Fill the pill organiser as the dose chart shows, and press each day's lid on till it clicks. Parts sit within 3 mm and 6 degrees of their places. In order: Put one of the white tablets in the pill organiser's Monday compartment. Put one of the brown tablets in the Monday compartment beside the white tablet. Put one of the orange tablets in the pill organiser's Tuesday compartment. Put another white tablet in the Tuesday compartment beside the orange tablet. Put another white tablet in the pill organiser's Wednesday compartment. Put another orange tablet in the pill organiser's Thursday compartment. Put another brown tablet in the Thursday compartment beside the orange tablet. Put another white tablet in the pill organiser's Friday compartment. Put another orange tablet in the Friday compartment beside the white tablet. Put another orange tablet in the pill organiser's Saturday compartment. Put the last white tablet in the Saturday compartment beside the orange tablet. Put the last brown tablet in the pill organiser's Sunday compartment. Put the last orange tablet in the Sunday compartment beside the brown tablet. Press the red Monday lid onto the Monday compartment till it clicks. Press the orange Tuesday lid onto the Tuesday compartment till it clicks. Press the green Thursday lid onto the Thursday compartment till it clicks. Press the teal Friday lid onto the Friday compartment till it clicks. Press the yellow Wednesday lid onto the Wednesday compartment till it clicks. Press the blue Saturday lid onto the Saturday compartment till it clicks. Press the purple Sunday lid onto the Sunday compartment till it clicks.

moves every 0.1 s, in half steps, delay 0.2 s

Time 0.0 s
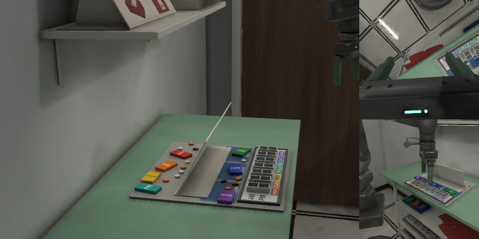C517 R634599656500600500428500430110e656507573

hold
B501499504
B502495514
R500500500 B505490528
B508486541
B510482552
B512479562
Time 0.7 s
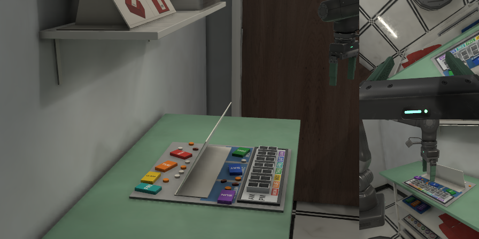C517 R630599656500600500431500428110e655507574

B513477569
B514476572
B514476573
B514476572
B513478568
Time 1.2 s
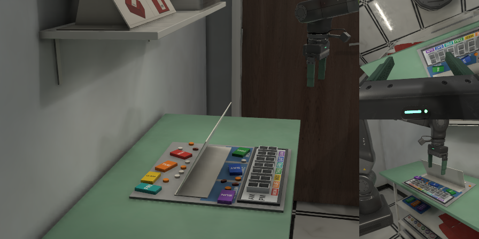C517 R607599656500600500452500412110e653507582

B512480561
B510483551
B507487540
B505491527
B502495513
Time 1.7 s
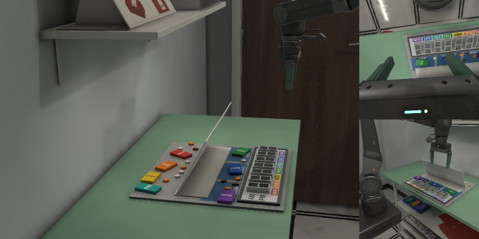C517 R587599651500600500474500403110e648507590

hold
hold
hold
hold
R494506499500500500460
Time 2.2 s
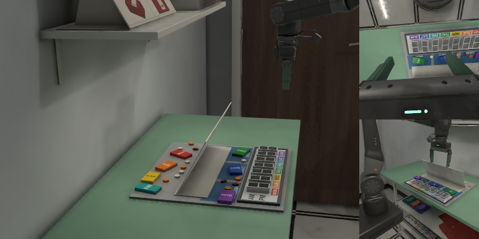C517 R584599650500600500477500403110e647507591

R486516495500500500460
R471536492500500500460
R459558489
R449578488500500500460
R443588489500500500460
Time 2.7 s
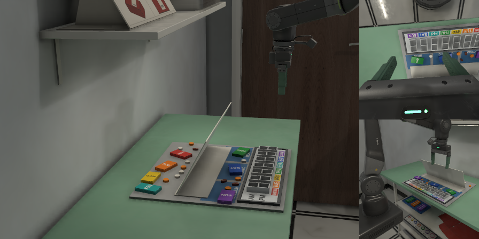C517 R579605649500600500477500403087e644507593

R441592489500500502467
R441594487
R443598487
R443598487
R445596487
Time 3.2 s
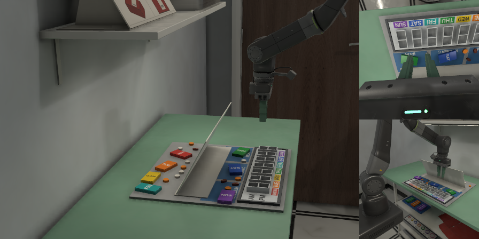C517 R564630646500600500477500403025e624513600

R451590488500502502500
R463572491
R475552494
R486532497
R494516499
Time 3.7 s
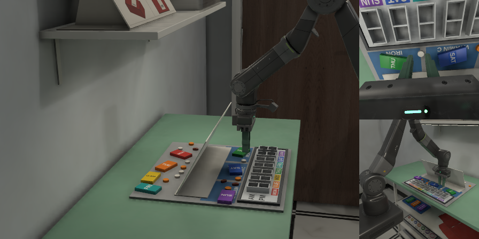C517 R551653643500600500476500403025e602525606

R498504498
hold
hold
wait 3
R504498498
hold
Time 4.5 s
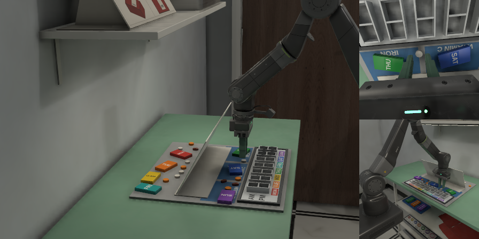C517 R549657642500600500476500403025e598528607

hold
hold
R502508500
R504516500
R504518498502500498500
R502514498502500498497
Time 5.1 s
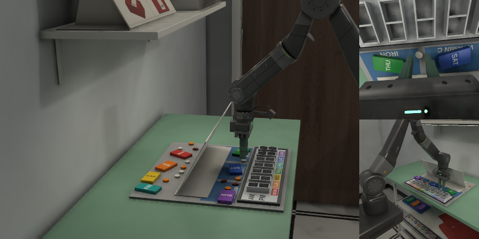C517 R549657642500600500476500403025e598528607

R502508500
R502504500
R502500500500500502497
hold
R502498500500500500497
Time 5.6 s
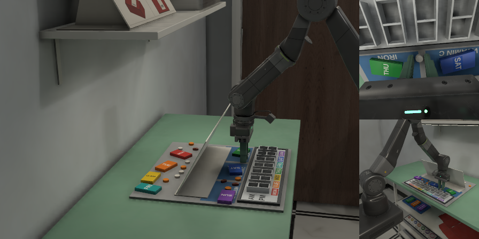C517 R549661642501600500476501403018e595530607

hold
R500500498500500500497
hold
hold
R502498500
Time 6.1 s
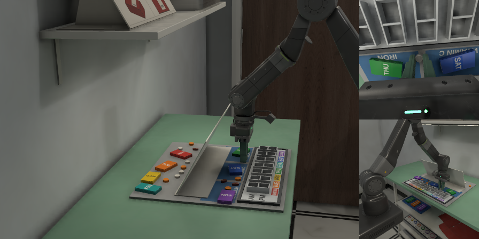C517 R549661642500600500476501403015e595530608

R502486500
R502476496
R499474486
R495480468
R491484441
R489482415
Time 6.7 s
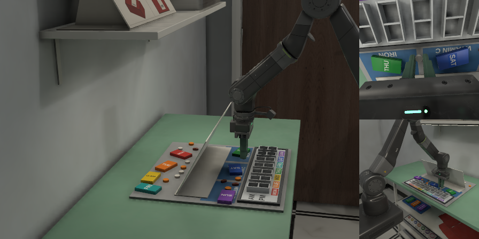C517 R549657640500600500476500403015e598528606

R487484393
R488486381
R494490378
R498492380
R506494385
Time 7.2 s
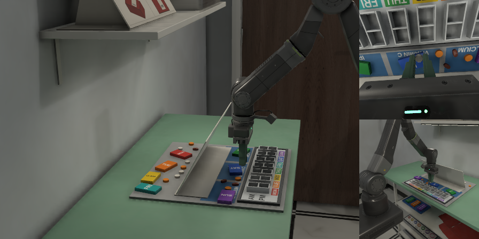C517 R546653614500600501476501403015e600524592

R513498395
R519504420
R519506446
R516506471
R507504487
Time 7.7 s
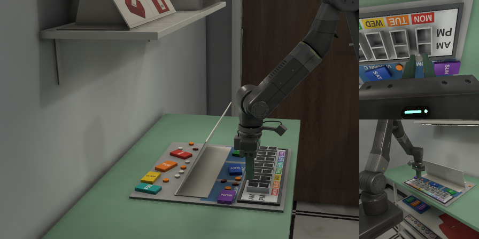C517 R548653588500600501476501403015e604521578

R504502496
hold
hold
hold
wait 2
R502498502
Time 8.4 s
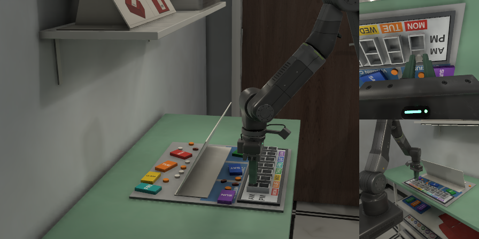C517 R550654584500600501476501403015e605521576

hold
R502500502
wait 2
R502504500
R502510500
R502510502
R502504502498500500518
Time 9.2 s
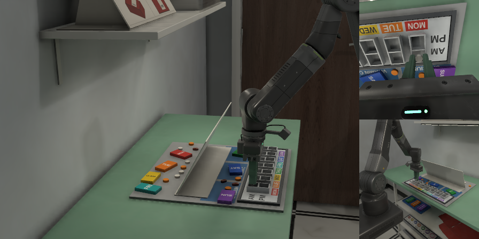C517 R550654584500600501476501403015e604521576

hold
R502500500
hold
hold
hold
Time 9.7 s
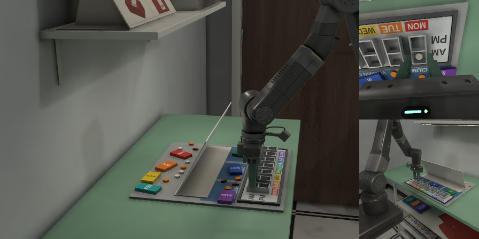C517 R550656584500600500476500403033e603522576

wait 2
R502488500
R500480502500498500486
R495482508500494500500
R486488519500488500500
R467498535500478500500
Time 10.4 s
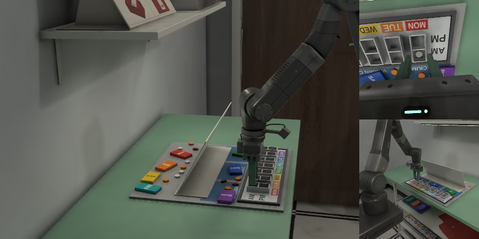C517 R550654584500600500477500403033e604521576

R454508546500470502500
R458514544500472502500
R471516533502478500500
R484512519502486500500
R493506509
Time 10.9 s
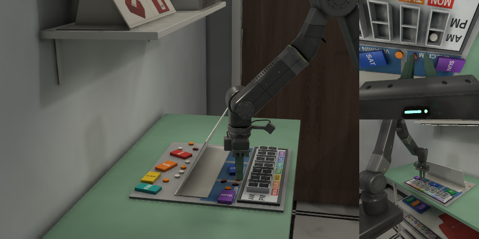C517 R541655593500600500497500400019e599524581

R498502504500498502500
hold
hold
hold
R502504500500494500500
R504508500500490500500
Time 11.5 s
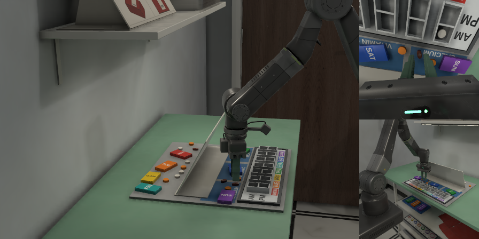C517 R538657596500600500504500400019e596526582

R504514500500492500500
R502516500
R502514500
R502510500
R502508500
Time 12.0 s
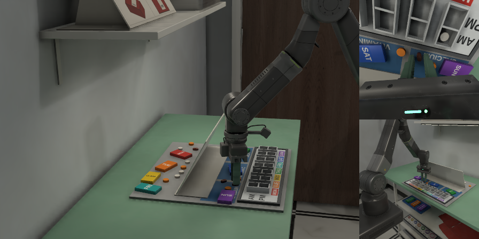C517 R538660596500600500509500400019e594528582

R502504500500500500490
hold
hold
hold
hold
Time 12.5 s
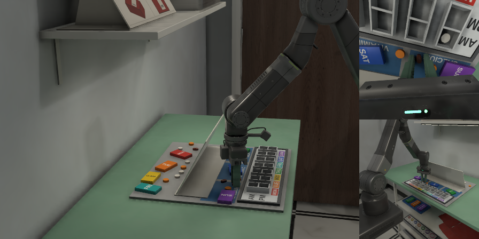C517 R538662596500600500509500400019e592529581

R502486500
R502476500
R502474496500494500500
R503480490500484500500
R508480481500470500500
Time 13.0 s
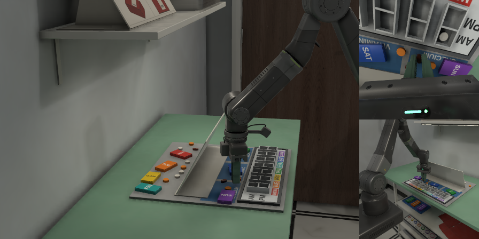C517 R538659596500600500510500400010e594528582

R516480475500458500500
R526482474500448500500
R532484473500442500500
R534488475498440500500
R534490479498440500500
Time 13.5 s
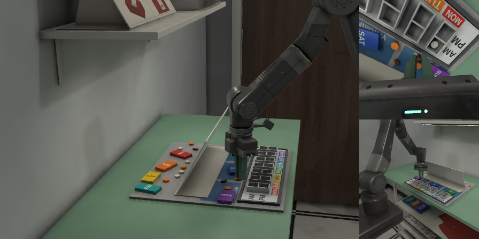C517 R542654590500600500545500411010e599524579

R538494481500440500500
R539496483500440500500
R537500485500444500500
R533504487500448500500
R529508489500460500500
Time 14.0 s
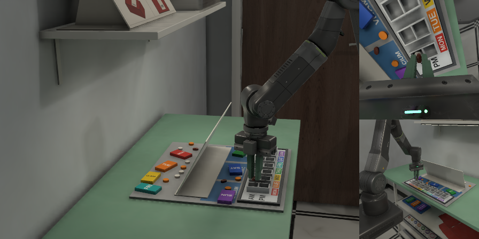C517 R552652585500600500586500449011e607520577

R520508494500472500500
R512508497500484500500
R506506499500492500500
R504502500
hold
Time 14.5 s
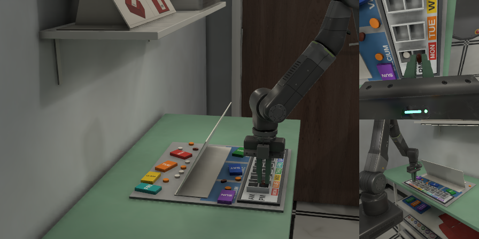C517 R557654583500600500597500476010e609519575

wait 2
R502504500
R502508500
R502506500
R502504500500500500523
hold
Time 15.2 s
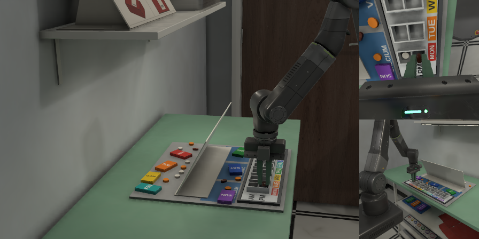C517 R557655582500600500597500476010e608519575

hold
hold
hold
hold
hold
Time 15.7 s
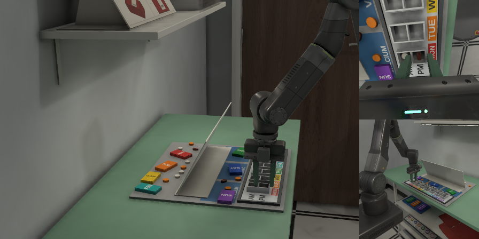C517 R557656582500600500597500476033e607520575

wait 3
R502490502
R502482502500500500494
R500482504500506500500
R495488508500516500500
R489492517500532500500
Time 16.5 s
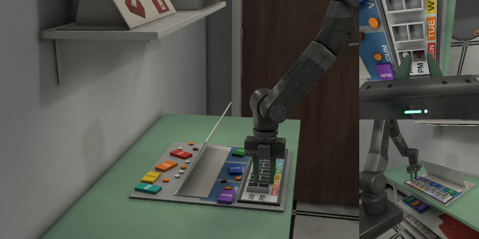C517 R557654583500600500597500476033e609519575

R486492523500546500500
R480494530500556500500
R479498534500562500500
R479500536500564500500
R481500534500564502500
